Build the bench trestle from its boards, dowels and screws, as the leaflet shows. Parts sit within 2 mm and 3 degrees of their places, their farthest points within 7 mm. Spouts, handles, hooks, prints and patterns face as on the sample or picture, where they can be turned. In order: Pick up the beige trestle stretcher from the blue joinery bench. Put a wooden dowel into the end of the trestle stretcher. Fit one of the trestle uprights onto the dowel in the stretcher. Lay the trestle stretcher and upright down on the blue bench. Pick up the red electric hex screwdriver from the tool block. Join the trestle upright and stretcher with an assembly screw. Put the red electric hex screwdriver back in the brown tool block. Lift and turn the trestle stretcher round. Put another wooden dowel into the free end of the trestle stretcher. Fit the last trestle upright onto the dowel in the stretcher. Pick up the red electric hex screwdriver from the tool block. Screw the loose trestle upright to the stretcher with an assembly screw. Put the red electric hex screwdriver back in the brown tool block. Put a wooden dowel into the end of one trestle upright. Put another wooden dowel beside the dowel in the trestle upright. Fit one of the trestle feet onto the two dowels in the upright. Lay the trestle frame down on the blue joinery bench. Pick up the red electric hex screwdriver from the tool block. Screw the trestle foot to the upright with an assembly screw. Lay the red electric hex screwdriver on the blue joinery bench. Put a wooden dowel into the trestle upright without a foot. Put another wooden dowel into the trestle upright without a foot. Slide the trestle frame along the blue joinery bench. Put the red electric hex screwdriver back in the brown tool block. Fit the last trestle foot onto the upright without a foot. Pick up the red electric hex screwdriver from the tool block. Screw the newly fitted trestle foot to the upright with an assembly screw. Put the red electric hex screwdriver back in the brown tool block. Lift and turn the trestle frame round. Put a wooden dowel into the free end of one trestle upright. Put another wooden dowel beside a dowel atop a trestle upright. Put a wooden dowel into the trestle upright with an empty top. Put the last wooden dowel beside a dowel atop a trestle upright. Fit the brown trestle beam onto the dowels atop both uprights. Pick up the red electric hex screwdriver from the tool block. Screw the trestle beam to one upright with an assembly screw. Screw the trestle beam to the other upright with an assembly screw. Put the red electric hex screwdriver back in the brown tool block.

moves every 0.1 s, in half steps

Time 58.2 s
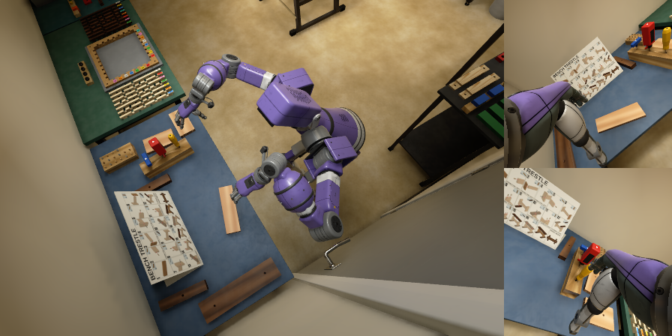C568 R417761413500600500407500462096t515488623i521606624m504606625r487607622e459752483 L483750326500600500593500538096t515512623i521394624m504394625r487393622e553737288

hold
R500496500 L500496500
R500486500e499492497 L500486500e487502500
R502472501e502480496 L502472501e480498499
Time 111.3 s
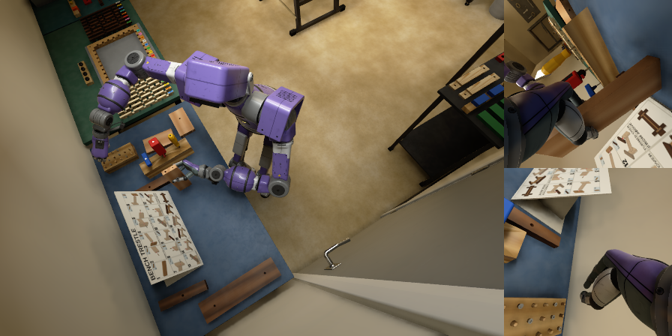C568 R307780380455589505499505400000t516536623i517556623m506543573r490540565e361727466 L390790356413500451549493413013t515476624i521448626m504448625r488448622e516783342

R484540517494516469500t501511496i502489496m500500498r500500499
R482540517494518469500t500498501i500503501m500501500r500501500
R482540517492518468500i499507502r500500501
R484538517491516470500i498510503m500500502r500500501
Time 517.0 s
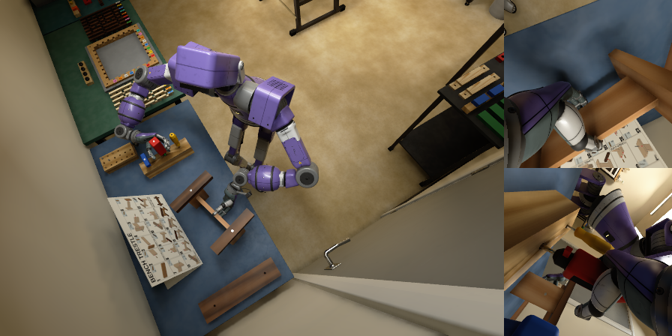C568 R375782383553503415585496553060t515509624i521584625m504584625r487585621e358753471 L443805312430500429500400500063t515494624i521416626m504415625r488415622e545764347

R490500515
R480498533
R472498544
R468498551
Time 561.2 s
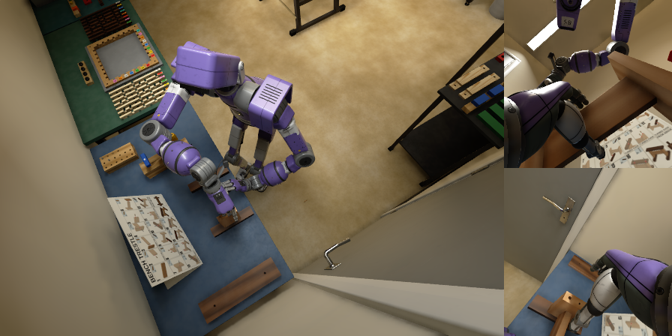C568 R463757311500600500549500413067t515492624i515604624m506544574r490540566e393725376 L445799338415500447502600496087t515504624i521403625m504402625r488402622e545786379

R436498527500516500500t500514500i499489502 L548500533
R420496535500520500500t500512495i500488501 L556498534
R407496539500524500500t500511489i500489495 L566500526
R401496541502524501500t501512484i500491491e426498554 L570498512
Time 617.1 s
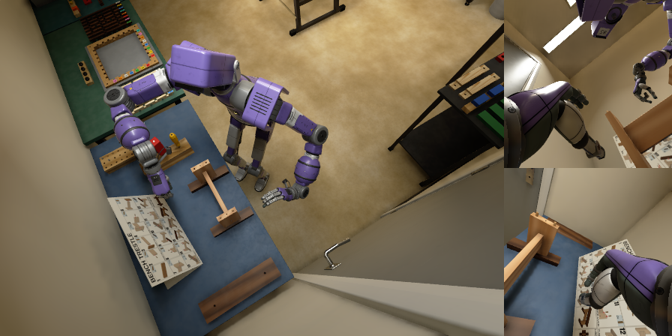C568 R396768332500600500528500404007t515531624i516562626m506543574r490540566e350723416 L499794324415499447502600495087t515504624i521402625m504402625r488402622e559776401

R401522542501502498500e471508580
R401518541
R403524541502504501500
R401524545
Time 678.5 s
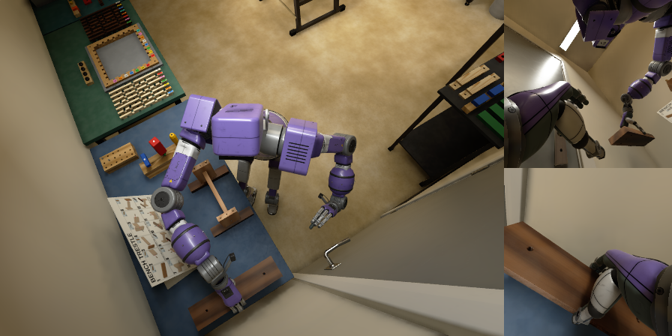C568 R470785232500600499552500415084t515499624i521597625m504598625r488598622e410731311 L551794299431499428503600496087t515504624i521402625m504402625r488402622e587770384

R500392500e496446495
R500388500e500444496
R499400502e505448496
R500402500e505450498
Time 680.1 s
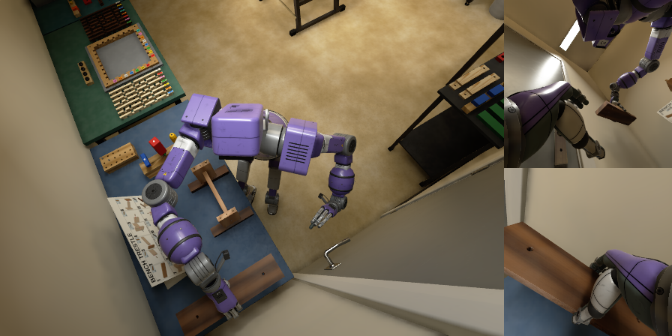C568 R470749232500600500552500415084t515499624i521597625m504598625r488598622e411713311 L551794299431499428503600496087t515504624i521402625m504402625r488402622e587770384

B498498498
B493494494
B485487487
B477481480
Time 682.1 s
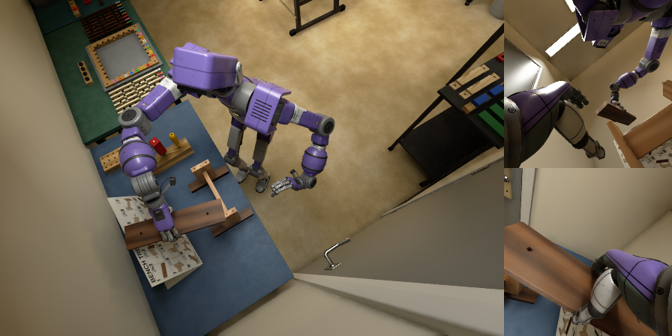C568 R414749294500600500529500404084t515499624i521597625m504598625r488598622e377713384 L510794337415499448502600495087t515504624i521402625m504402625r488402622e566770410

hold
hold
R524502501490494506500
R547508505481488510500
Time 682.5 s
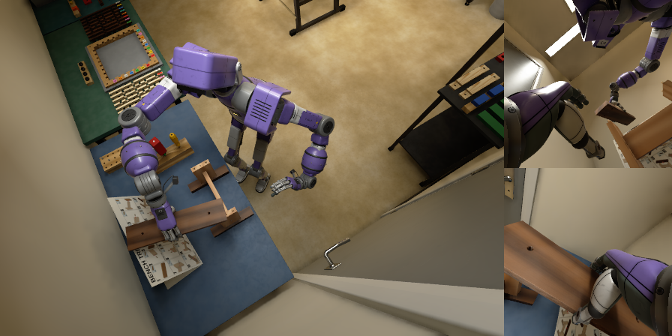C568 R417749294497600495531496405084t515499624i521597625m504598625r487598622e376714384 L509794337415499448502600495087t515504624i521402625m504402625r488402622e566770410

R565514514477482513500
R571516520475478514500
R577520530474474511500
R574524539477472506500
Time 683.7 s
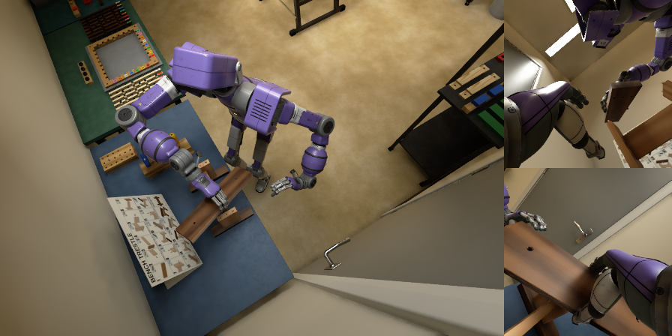C568 R450761320510592462584471453084t515499624i521597625m504598625r488598622e366724393 L509794337415499448502600495087t515504624i521402625m504402625r488402622e566770410

R509490530504464505500e496478503
R511488526508464506500e506486494
R512490524510464507500e511498488
R514486521507464508500e516502483
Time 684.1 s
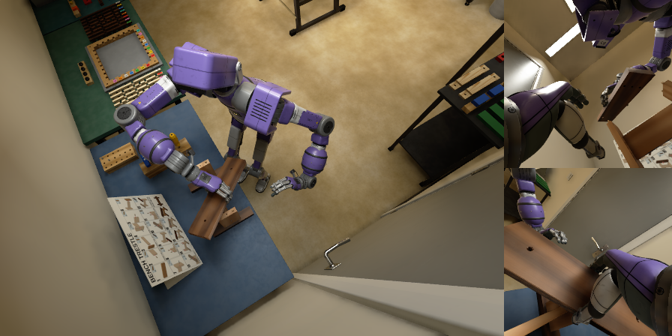C568 R453760326515594470594477476084t515499624i521597625m504598625r488598622e366721393 L510794337415499448502600495087t515504624i521402625m504402625r488402622e566770410

R514492521508464511500e520504479
R514492521508464511500e527500476
R514494521510464512500e529498475
R514498521509466514500e529496475
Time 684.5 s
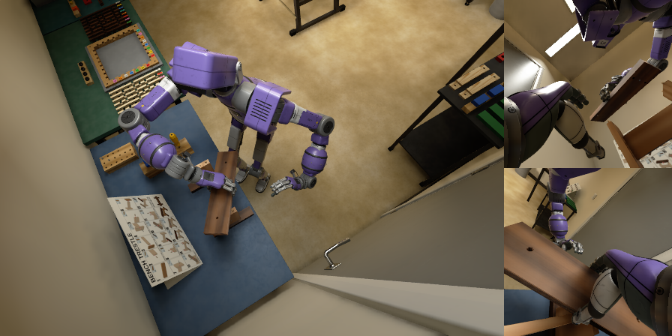C568 R456759331513597480599487501084t515499624i521597625m504598625r488598622e371721388 L509794337415499448502600495087t515504624i521402625m504402625r488402622e566770410

R514500521510466515500e533494472
R511500517509466514500e536490471
R509500516509466514500
R508502515509466514500
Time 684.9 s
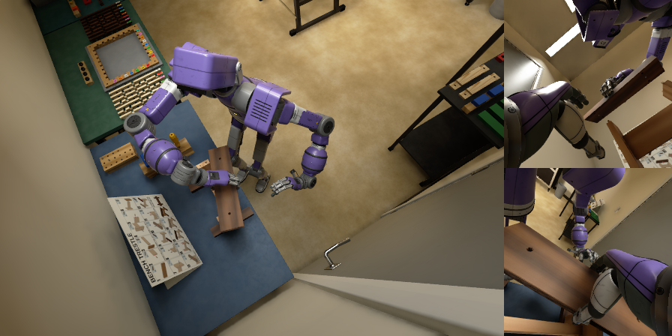C568 R458760335507599489597496526084t515499624i521597625m504598625r488598622e379720382 L510794337415499448502600495087t515504624i521402625m504402625r488402622e566770410

R504502514509466514500
R499506511510466515500
R487510507512472511500
R478512504512478507500
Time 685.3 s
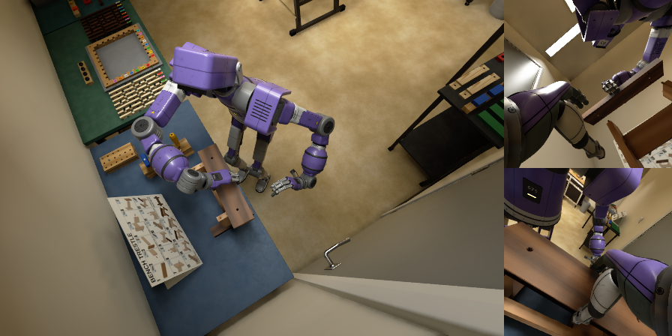C568 R456762337501600498588501547084t515499624i521597625m504598625r488598622e387720377 L510794337415499448502600495087t515504624i521402625m504402625r488402622e566770410

R483508502507488504500
hold
hold
R500496500
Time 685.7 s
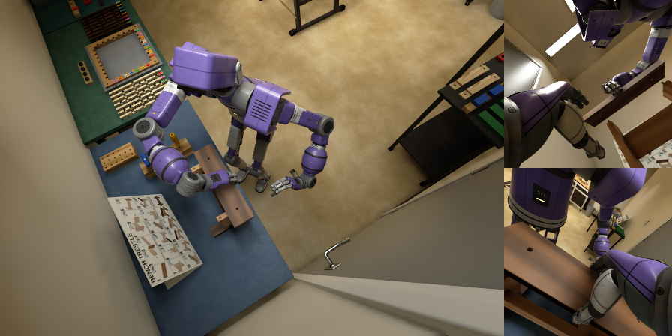C568 R455763338499600500586501551084t514499624i521597625m504598625r488598622e388721377 L510794337415499448502600495087t515504624i521402625m504402625r488402622e566770410

Rt501538497i498478501r501493501
hold
hold
R499496497
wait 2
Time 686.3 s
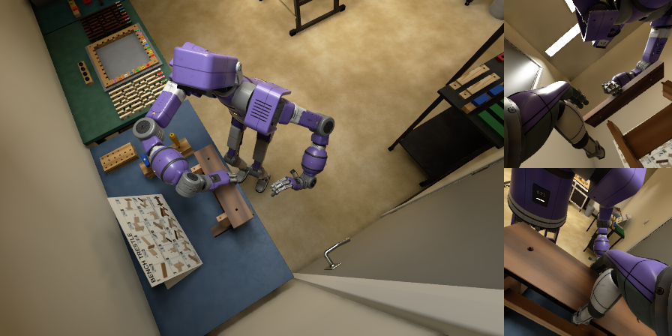C568 R455763337500600500586501550084t515499624i520597625m504598625r488598622e388721377 L510794337415499448502600495087t515504624i521402625m504402625r488402622e566770410

hold
R480502499
R462506495e481500510
R446508492500498500500e477500513
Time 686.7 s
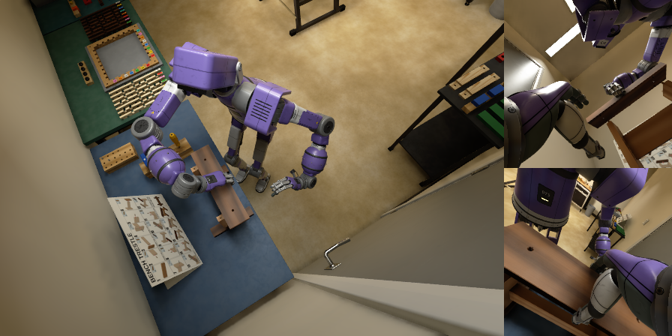C568 R451764337499600500586501550084t515499624i520597625m504598625r488598622e386721378 L510794337415499448502600495087t515504624i521402625m504402625r488402622e566770410

R447508492e481502510
R462514495e484508509
R480518499e491510504
R492518498e497508501
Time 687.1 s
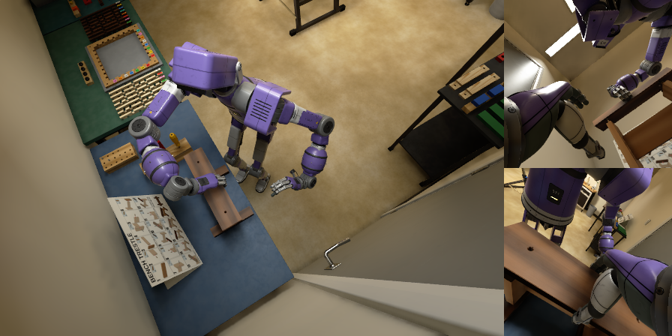C568 R442768336500600500586500551084t515499624i520597625m504598625r488598622e383723380 L509794337415499448502600495087t515504624i521402625m504402625r488402622e566770410

R498512499e500506500
R500508500e499504502
R502508501e500504500
R500504500e500502500
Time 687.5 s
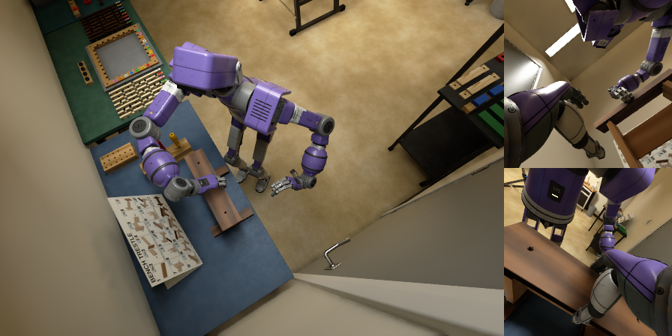C568 R442770336500600500586500551084t515499624i520597625m504598625r488598622e383724380 L509794337415499448502600495087t515504624i521402625m504402625r488402622e566770410

Re503502499
R500502500
hold
R500504500i500478501r501494501
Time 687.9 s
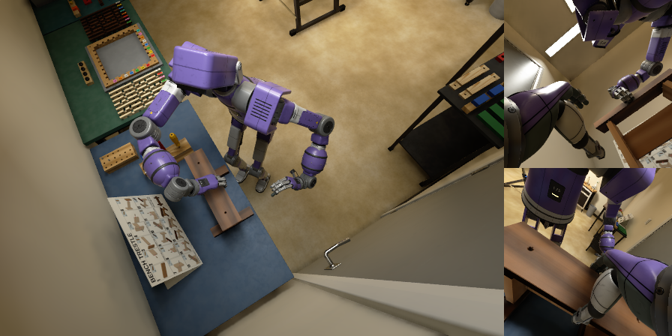C568 R442770336500600500586500551084t515499624i520597625m504598625r488598622e383724380 L509794337415499448502600495087t515504624i521402625m504402625r488402622e566770410

R500510500
R500516500
R500514500
R500512500502500501500
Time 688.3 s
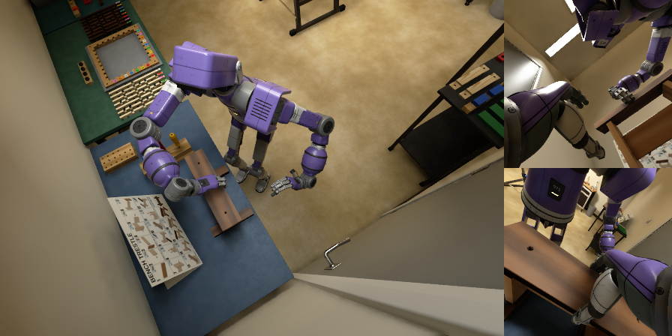C568 R442771336500600500586500551084t515498624i521597625m504598625r488598622e383725380 L510794338415499448502600495087t515504624i521402625m504402625r488402622e566770410

R500504500
R500502500t500529500i500484502m500492501r500496501
R500502500t500510501i500495501m500497500r500499500
Rt500499500i500501500m500501500r500501500
R500502500t500499500i500501500m500501500r500501500
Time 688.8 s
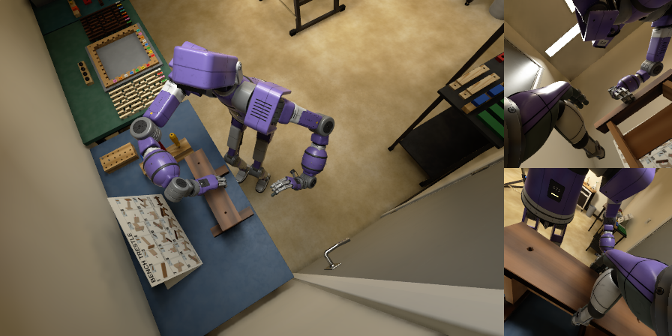C568 R442771336500600500586500551087t515497624i521598625m504599625r488599622e383725380 L510794337415499448502600495087t515504624i521402625m504402625r488402622e566770410

Rt500499500i500502500m500502500r500502500
Rt500499500i500502500m500502500r500503500
Rt500494500i500504500m500505500r500506500
Rt500492499i500506499m500506500r500506500
hold
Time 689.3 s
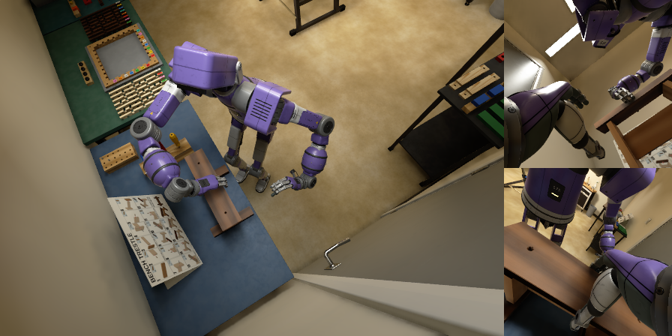C568 R442771336500600500586500551096t515490624i521605624m504604625r488605622e383725380 L510794337415499448502600495087t515504624i521402625m504402625r488402622e566770410

hold
Ri500499500
Ri500499500
hold
hold
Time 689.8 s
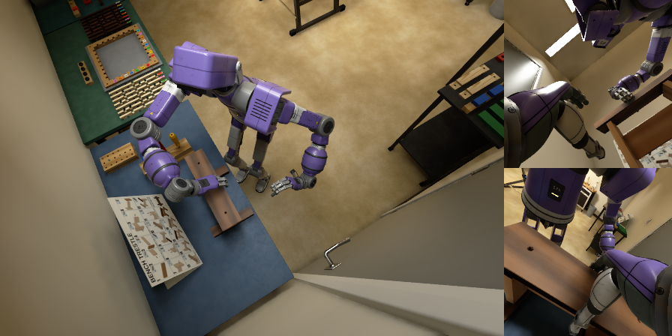C568 R442771336500600500586500551096t515487623i521605624m504606625r488607622e383725380 L510794337415499448502600495087t515504624i521402625m504402625r488402622e566770410

R500476500 L492490480509498496500t500495500i500507500m500506500r500505500
R498456504t500503501i500493501m500497500r500497500e496472500 L481480458517496489500t500489500i500512500m500511500r500511500
R488452523500506500500t500508501i500487501m500491500r500492500 L468472437523494483500t500488500i500513500m500512500r500511500
R473460547500514500500t500511501i500484501m500488500r500489500 L455470422526490477500t500489500i500506500m500511500r500511500
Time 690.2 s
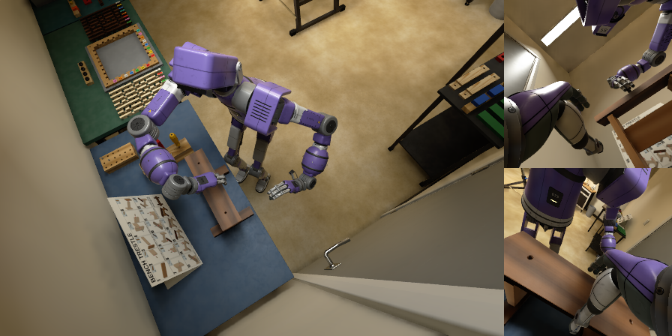C568 R441764337499600500587500550095t515490624i521598625m504603625r488603622e381721381 L506791329417511446509599506067t515495625i521414625m504412625r488411622e569767408

R455472571500520500500t500511500i500486500m500488500r500490499 L443468415525488475500t500496500i500505500m500505500r500505500
R446484589501524498500t500512500i500488500m500488500r500489500e406494584 L436468412520488475500t500497500m500504500r500504500
R447494592501524498500t500513500i500494500m500488500r500489500e413496592 L436466412516486474500t500497500i500503500m500501500
R454496582501522498500t500506500i500497500m500499500r500490500e428498589 L437462414514482474500t501481498i500511499m500506499
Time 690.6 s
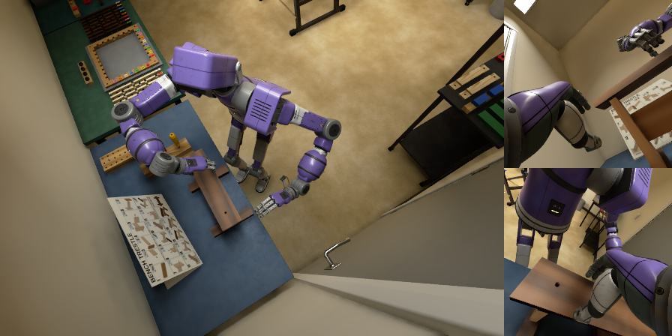C568 R431760354500600499594500535064t515506624i521582625m504587625r488589622e362719397 L493785311425534443526594522056t515489625i521418625m504418625r488417622e571765400

R467506562503516499500t501515500i500491500m500497500r500493500 L434456415511480472500t500499500i500501500m500501500
R480516537502510501500t500503500i500499500m500496500r500498500 L436452421509478471500t500503500
R490512515t500509500i500496500m500495500r499499500 L441446428507480470500
Rt500497500i500504500m500497500 L447444438508484468500
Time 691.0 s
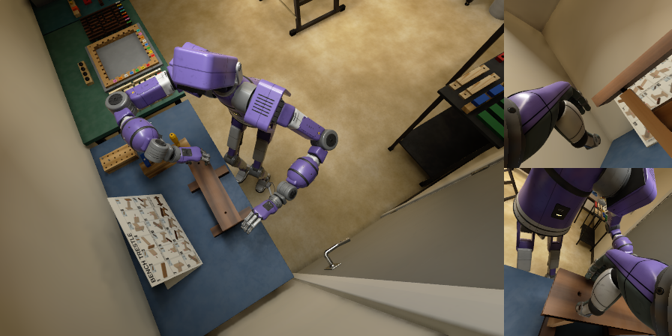C568 R426761364499600500596501527051t515515624i521579625m504582625r488583622e355720408 L480776294443553437541585534052t515487624i521420625m504419625r488418622e566769387

Rr500499500 L454444451512494468500
L461446463517502468500
L466450475519504469500
L468452483521504468500
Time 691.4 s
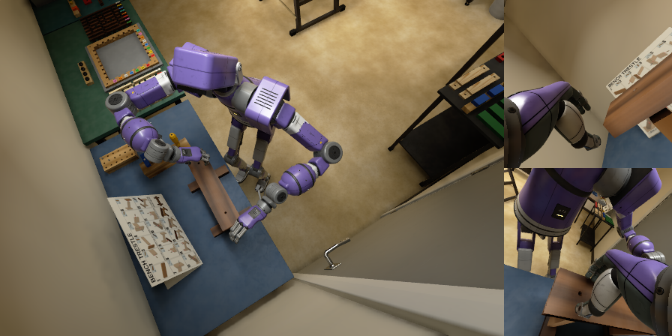C568 R426761364499600500596501527054t515513624i521581625m504582625r488582622e355720408 L472766286459571443559569543054t515488624i521419625m504419625r488418622e567757366

L473456495519508469500
R500500500 L479462500516514470500e494410438
L485472508515518472500e487444457
L484474514513522475500e480470465
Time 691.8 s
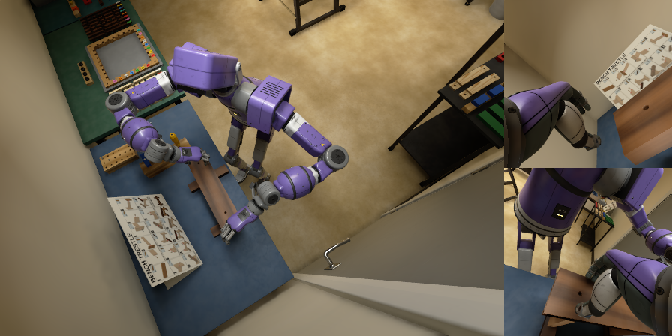C568 R426761364499600500596501527054t515512624i521581625m504582625r488582622e355720408 L468759286472586456576547544054t515488624i521419625m504419625r488418622e566738351

L483478518515526476500e474494468
L482484525517526477500
L482488529517526477500
L483494532516526479500
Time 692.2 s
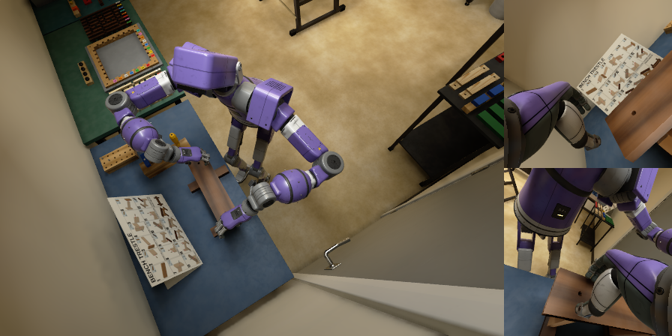C568 R426761364499600500596501527054t515512624i521581625m504582625r488582622e355720408 L465756292482594471590528533054t515488624i521419625m504419625r488418622e559738344

L482498534513528480500
L484502534513530480500
L485504533512530482500
L485508533511532483500
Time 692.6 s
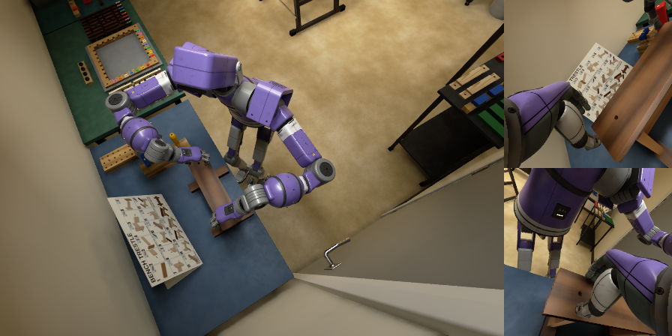C568 R426761364499600500596501527054t515512624i521581625m504582625r488582622e355720408 L462756299491598483598512514054t515488624i521419625m504419625r488418622e551740338

L487510529512534486500
L488510527514534487500
L489508521515534490500
L492510516514532491500
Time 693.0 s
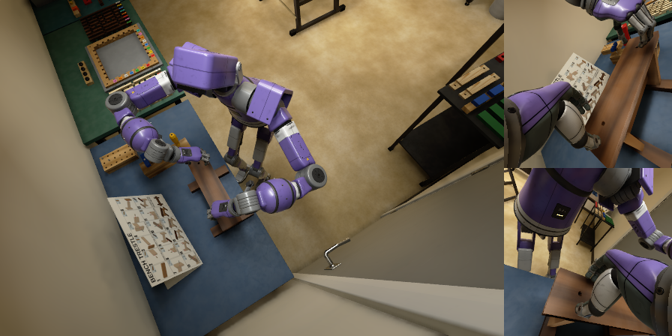C568 R426761364499600500596501527054t515512624i521581625m504582625r488582622e355720408 L459758306497600493599502490054t515488624i521419625m504419625r488418622e543742334

L494516511512526495500
L496520507509518496500
L498514504505510498500
L500504500
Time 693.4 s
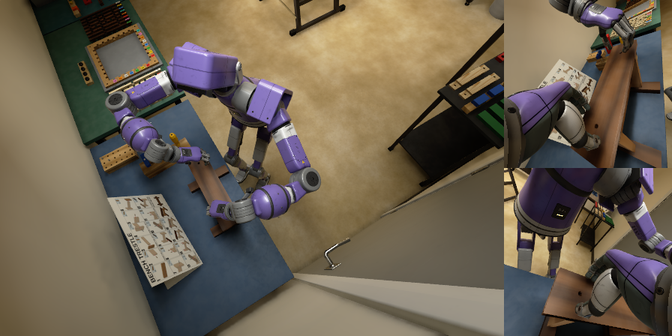C568 R426761364499600500596501527054t515512624i521581625m504582625r488582622e355720408 L459761307500600500597500475054t515488624i521419625m504419625r488418622e539743332

hold
hold
R500514500 L501514498
R500526500 L501526498
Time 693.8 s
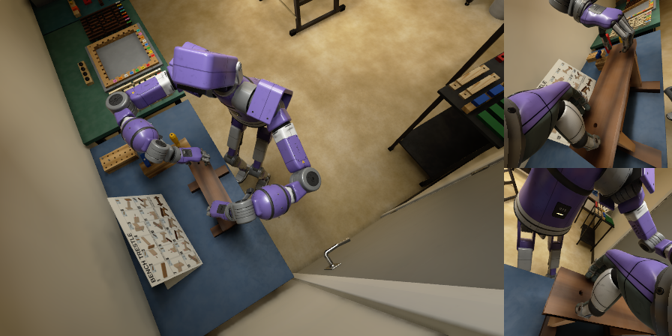C568 R426762364499600500596501527054t515512624i521581625m504582625r488582622e355721408 L459762307500600500597500475054t515488624i521419625m504419625r488418622e539744332

R500528500 L501528498
R500522500 L500522500
R500520500 L500520500
R498526499 L500524500
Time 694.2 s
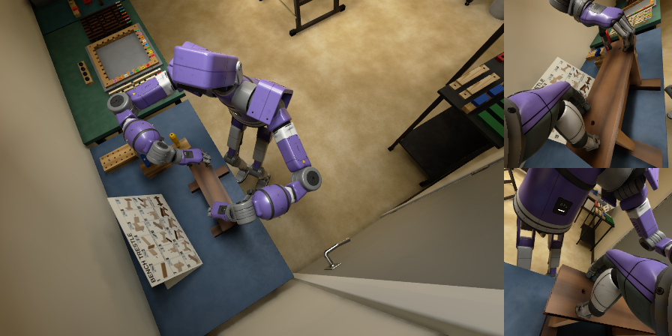C568 R426767364500600500596500527054t515512624i521581625m504581625r488582622e355723408 L459767307500600500597500475054t515488624i521419625m504419625r488418622e540745333

R498530499 L501528498
R498532499 L501532498i500499500
R498536499502500501500 L501534498t500499500
R498540499m500501501 L501538498
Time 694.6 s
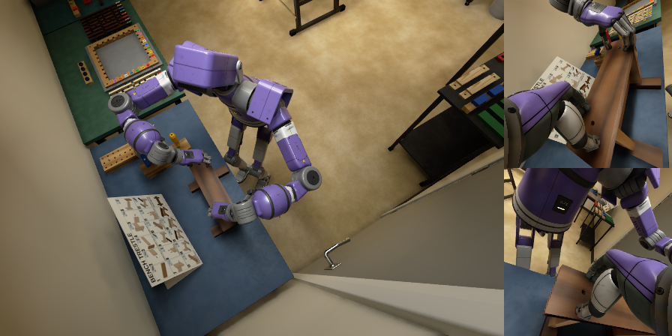C568 R427768364500600499596500527054t515511624i521579625m504580624r488582622e355724408 L459768307499600499597500476054t515488624i521420625m504419625r488418622e540746334

R496542498t500502500i501502501 L501540498i501499501m500499501
Rt501503501i501503502
R498502492500500500500t501504501i501504502m500503502 L498504492500500500500t501498501i501498501
Rm500504502
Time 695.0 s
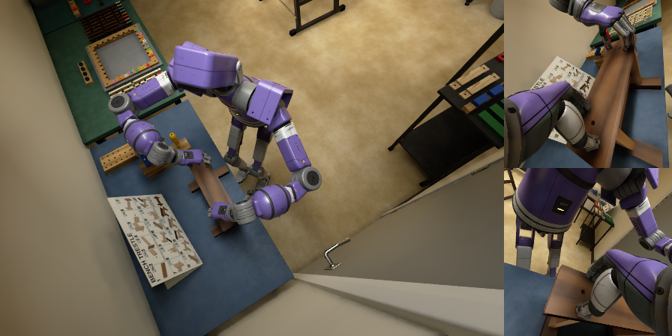C568 R426767363500600500596500526054t515513625i521581626m504581626r488582622e355724408 L458768307499600499597501476054t515488624i522419626m504419625r488418622e540746333

Ri500504501 L498506495500500500500
Rt499500500 Lm500499500
Ri499501500m499501500
R500502500t500499500 L500500500t499500500
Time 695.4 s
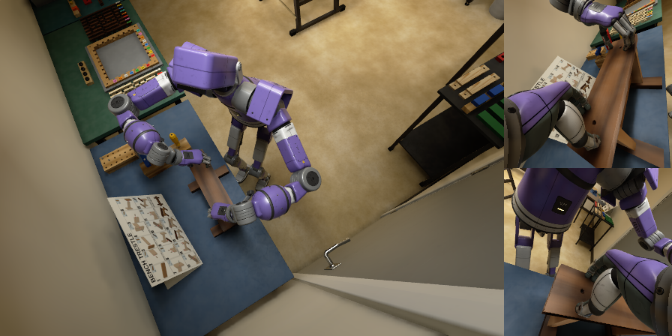C568 R426767363501600500596499527053t515513625i521582626m504582626r488582622e355724408 L458767307499600499597500476054t516487625i521418626m504418625r488418622e540746333

R500488500501500503500t500499500i499502499 L501486503
R500472500 L500470504502502501500
R501464503i500499499m500499499 L501464503i500501500
R498472504 L501472503503500499500
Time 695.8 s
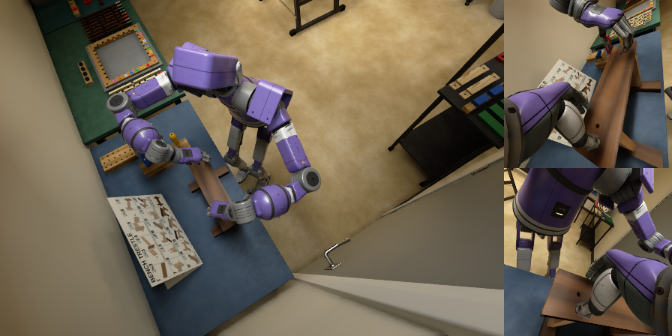C568 R426762364499600500596501527054t515513625i521582625m503582625r488582622e356722407 L459762307499600500597501475054t515487625i521418626m504418625r488418622e539744332

R497486501 L501484503501500498500m500501500
R500496500
Re500492500 L500502500
hold
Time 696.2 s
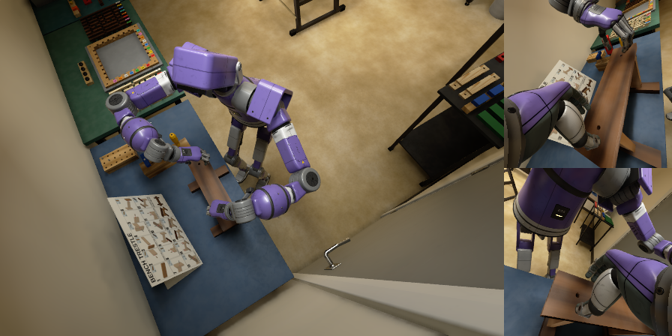C568 R426761364499600500596501527054t515513625i521582625m503581625r488582622e355720408 L459760307500600500597500475053t515487625i521419626m504419625r488418622e538743332

hold
hold
L519504508500506504500t500502500i500499500m500499500
L539508516499514506500t500507500i500494500m500494500r500495500
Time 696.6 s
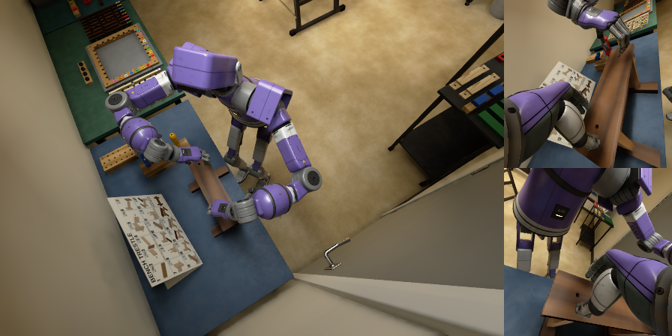C568 R426761364500600500596500527054t515513625i521582625m503581625r488582622e355720408 L461761308498600500596502472055t515488625i521418626m504418625r488418622e540744332

L563514527499520511500
L578518532498524512500m500495500
L587524537498526512500
L582534537498528512500
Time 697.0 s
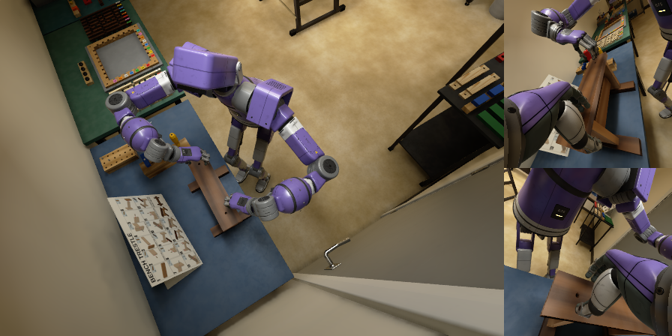C568 R426761364500600500596500527054t515513625i521582625m503581625r488582622e355720408 L477765315489599499589510455066t515494625i521413626m504413625r488413622e556741342

L564556529498530512500e559470547
L542578520499532511500
L520594509499532511500
L506600501497532510500
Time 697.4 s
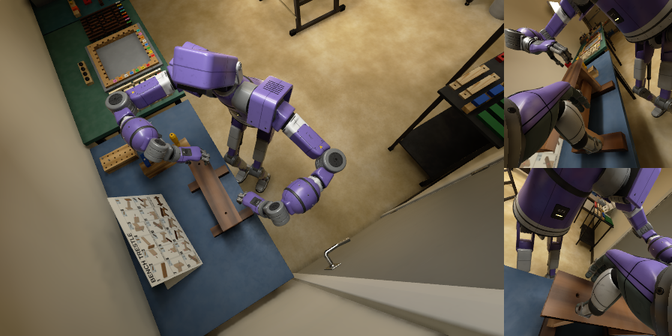C568 R426761364500600500596500526054t515513625i521582625m503581625r488582622e355720408 L485782319480598501575516436066t515494625i521413626m504413625r488413622e564740350

L496602495498530508500
L489600494498530508500
L486596492498530508500
L486586492498528508500
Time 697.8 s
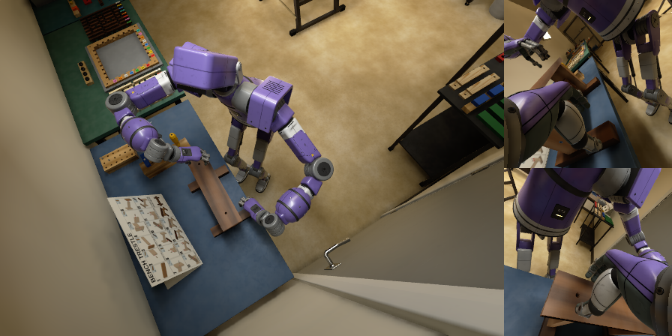C568 R426761364499600500596501527054t515513625i521582625m503581625r488582622e355720408 L482803318474596506558520421066t515494625i521413626m504413625r488413622e555754348

L488564493497522505500
L489544494498516504500
L495522497
hold
